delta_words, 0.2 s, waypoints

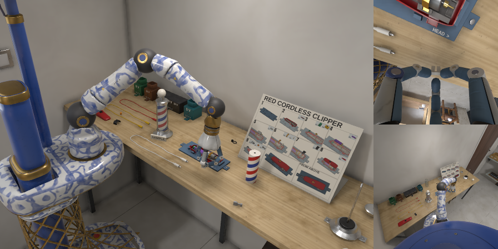R 87 810 1030, -10 99 -11, 63 -2 -77, 16, tips 0 -18 133, 15 10 133, -10 6 131. Base. Camera 872, 1 52 86, 100 -1 0

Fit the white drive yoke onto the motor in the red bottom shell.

R right 25 up 1 away 31 tipaway 5 ccw 25 close 15t500502499i498497498m500500500 B500500500
